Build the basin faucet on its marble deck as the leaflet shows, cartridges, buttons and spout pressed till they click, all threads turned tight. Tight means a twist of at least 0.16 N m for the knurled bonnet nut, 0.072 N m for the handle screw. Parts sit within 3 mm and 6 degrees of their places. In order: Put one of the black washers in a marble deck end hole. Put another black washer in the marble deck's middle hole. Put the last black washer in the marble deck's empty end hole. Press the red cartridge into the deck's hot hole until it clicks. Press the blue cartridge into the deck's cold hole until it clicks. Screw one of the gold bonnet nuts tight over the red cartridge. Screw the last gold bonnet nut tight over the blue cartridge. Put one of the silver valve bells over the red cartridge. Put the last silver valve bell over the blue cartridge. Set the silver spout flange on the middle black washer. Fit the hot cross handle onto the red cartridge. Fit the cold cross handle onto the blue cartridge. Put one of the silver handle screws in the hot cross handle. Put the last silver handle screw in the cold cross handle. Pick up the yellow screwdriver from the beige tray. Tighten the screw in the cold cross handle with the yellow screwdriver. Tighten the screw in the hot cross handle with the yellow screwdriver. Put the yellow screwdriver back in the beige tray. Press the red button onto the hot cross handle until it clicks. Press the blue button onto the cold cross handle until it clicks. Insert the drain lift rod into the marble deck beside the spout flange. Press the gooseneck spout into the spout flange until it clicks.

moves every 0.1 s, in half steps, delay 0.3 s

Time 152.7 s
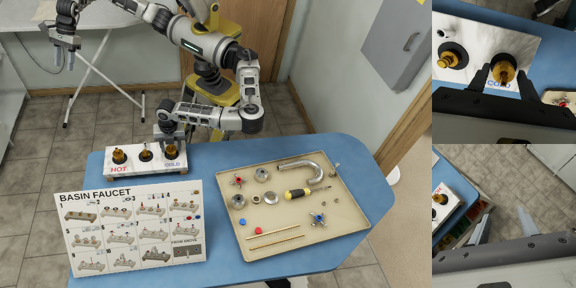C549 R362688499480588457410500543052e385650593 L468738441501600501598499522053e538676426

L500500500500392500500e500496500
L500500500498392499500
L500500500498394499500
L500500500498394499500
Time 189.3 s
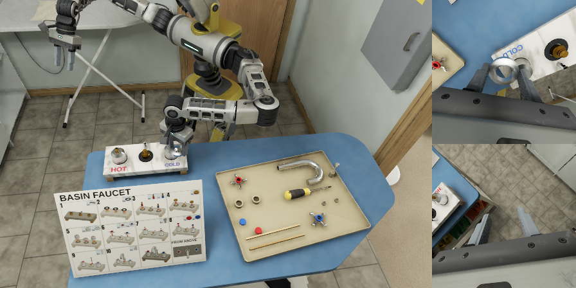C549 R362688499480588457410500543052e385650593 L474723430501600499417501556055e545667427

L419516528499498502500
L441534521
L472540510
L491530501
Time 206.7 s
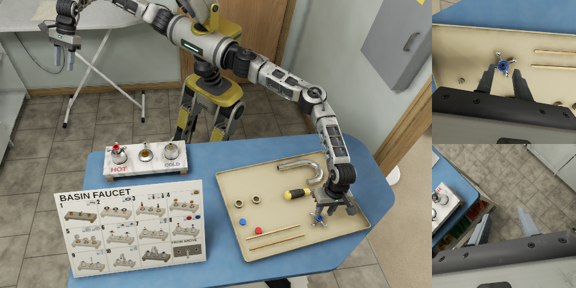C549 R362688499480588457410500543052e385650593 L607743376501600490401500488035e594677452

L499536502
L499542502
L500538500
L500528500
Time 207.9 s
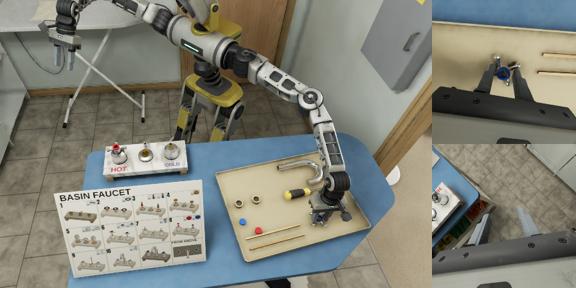C549 R362688499480588457410500543052e385650593 L607754377501600490401500488029e592678449

hold
L500500500500500500490
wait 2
L496476501
L488452505500502500500
L465440516500504500500
L439440526500508500500
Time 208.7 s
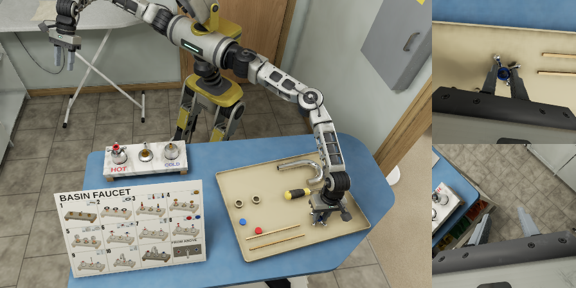C549 R362688499480588457410500543052e385650593 L607754377501600490401500488024e592678449

L417454534500510500500
L405470539500512500500
L400480541502512501500
L398484542502512501500
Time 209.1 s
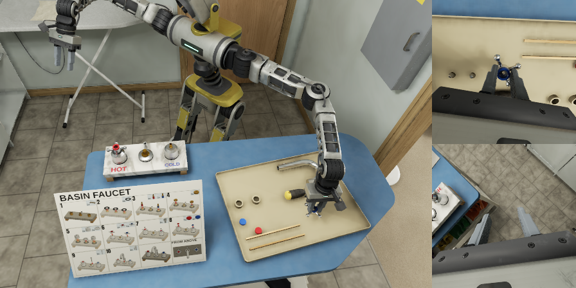C549 R362688499480588457410500543052e385650593 L597741380501599489400500493024e598676456

L398484540501512503500
L400482541501514503500e499504497
L400482543502514501500e495504490
L399482545502512501500e489502484
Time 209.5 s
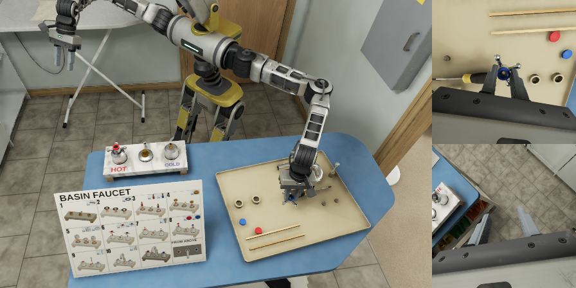C549 R362688499480588457410500543052e385650593 L578737388501599489400501500024e601675461

L399482545502512501500e484498478
L401482546500512500500e480498472
L403482546500512500500e474498469
L403482546502512501500
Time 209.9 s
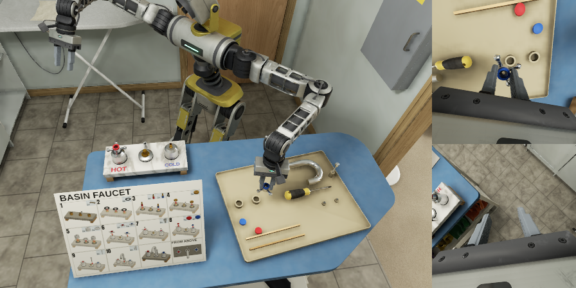C549 R362688499480588457410500543052e385651593 L554732398499599490401500511024e600676460

L404482549502512501500
L404484551502512501500
L405484551499512502500
L405482551499512502500e444490452
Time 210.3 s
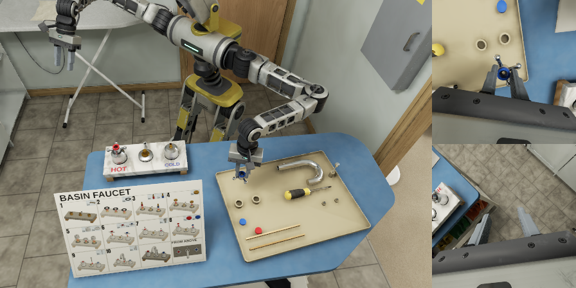C549 R362688499480588457410500543052e385650593 L532728407499599490402501520024e595675453

Re501494503 L407482554502512501500e436486452
L406482556502512501500e427484453
L406482556500512500500
L407480554500512500500
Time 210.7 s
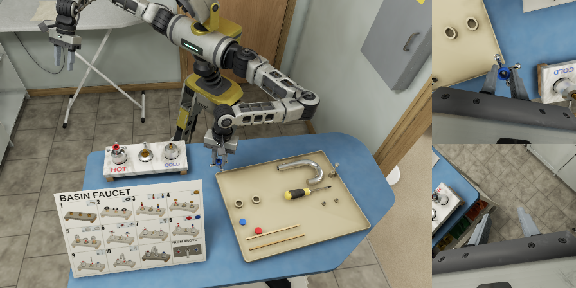C549 R362687499480588457410500543052e385650593 L512724418497599490404500529024e585675443

L407482554500512500500
L407484554499512502500
L411484555501512503500
L417484549502510501500
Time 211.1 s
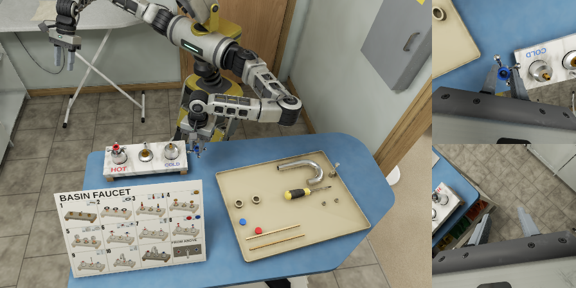C549 R362688499480588457410500543052e386650593 L491721430497599490407501537024e567671432

L438494535500508500500
L463506522
L486508510
hold
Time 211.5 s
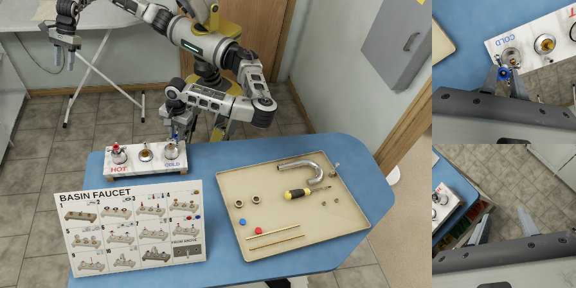C549 R362688499480588457410500543052e386650593 L472718440496600491411500545024e546669427

L500500500
L500500500500502500500
hold
hold
L495508490502498501500
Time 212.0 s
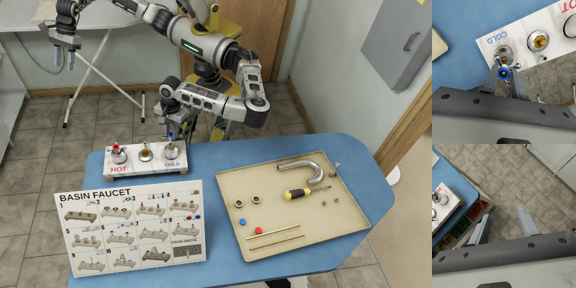C549 R362688499480588457410500543052e386650593 L469719442496599491411500546024e540669426

L492516480503496499500
L492518485
L496516494
L498514499
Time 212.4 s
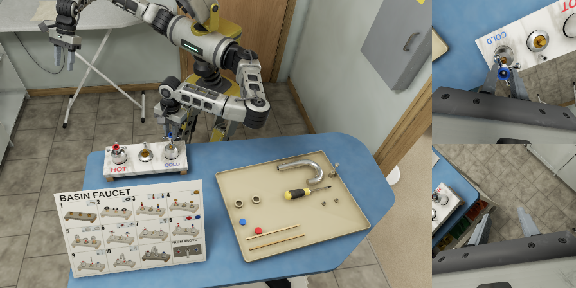C549 R362688499480588457410500543052e385650593 L469719441495600491411500546024e540669426

L500514500
L500516500500496500500e500498500
L503516499500494500500
L500510500500492500500
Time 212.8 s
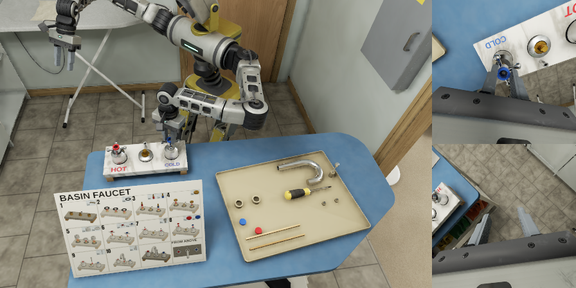C549 R362688499480588457410500543052e385650593 L468723439496600492411500545024e539671426

L500508500500490500500
L500504500500492500500
hold
hold
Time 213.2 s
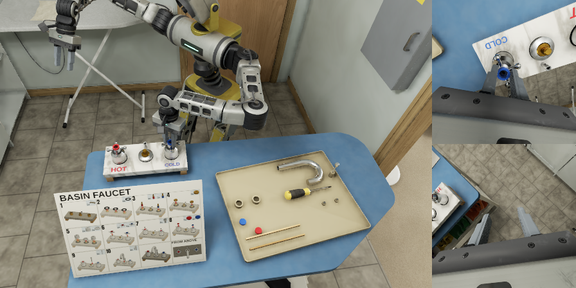C549 R362688499480588457410500543052e385650593 L468726439497600492409500541024e539671426

L500500500500500500511
hold
hold
hold
